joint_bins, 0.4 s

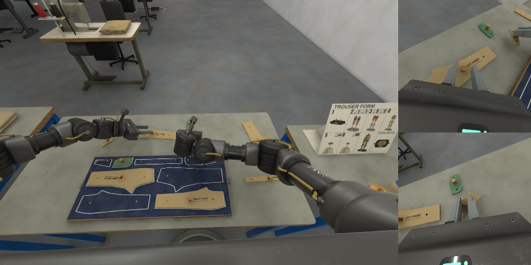R joints 51 5 -88 85 14 -88 -100, 611 8 62, 78 -14 -61, -17 -99 0, 14. L joints 64 47 -92 81 -18 9 -115, 645 240 53, 47 -64 -61, -81 -59 0, 31. Torso joints 820. Base. Camera 126 -3 660, 63 -3 -78, -5 -100 0

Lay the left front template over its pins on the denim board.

127 127 125 123 129 132 130 1 126 124 128 123 130 129 127 71 128 128 128 128
